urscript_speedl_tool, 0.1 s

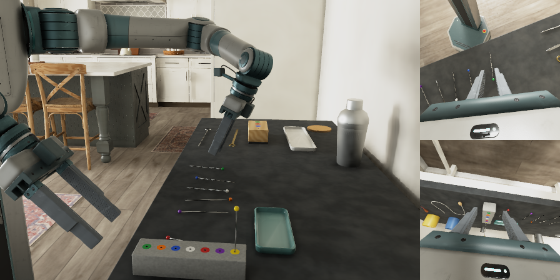R -176 296 537, 70 71 -7, 10 0 100, 74. L 17 303 984, -39 91 13, 32 0 95, 28. Camera 369, 0 27 96, 100 0 0

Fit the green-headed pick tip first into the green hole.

speedl(in_tool([0.000, 0.000, 0.000, 0.00, 0.00, 0.00]), a=5) # right
rq_move(107) # right
speedl(in_tool([0.000, 0.000, 0.000, 0.00, 0.00, 0.00]), a=5) # left
rq_move(198) # left
